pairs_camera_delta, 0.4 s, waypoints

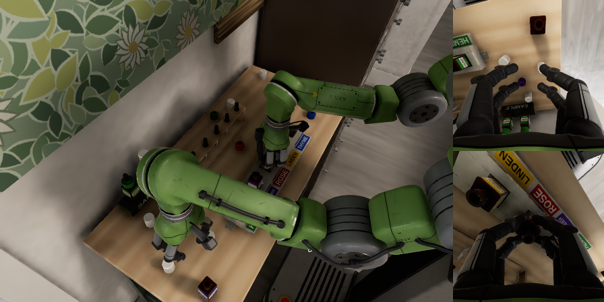R 122 24 883, -3 63 78, 24 76 -61, 11, tips 19 -13 146, 18 13 146, -18 12 146, -18 -12 146. L -88 193 651, -1 62 78, -70 55 -46, 34, tips 18 25 146, 18 -25 146, -18 -25 146, -18 25 146. Base. Camera 763, 2 -62 -78

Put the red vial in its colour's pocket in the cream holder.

R: position x=+1 y=-5 z=-6 grip=+9 thumb thumb_x=+0 thumb_y=-8 thumb_z=+0 index index_x=+0 index_y=+8 index_z=+0 middle middle_x=+0 middle_y=+8 middle_z=+0 ring ring_x=+0 ring_y=-7 ring_z=+0 | L: position x=+39 y=+64 z=-16 rotation rx=+0.8 ry=-24.6 rz=-30.3 grip=+1 thumb thumb_x=+0 thumb_y=+1 thumb_z=+0 index index_x=+0 index_y=-1 index_z=+0 middle middle_x=+0 middle_y=+0 middle_z=+0 ring ring_x=+0 ring_y=+0 ring_z=+0
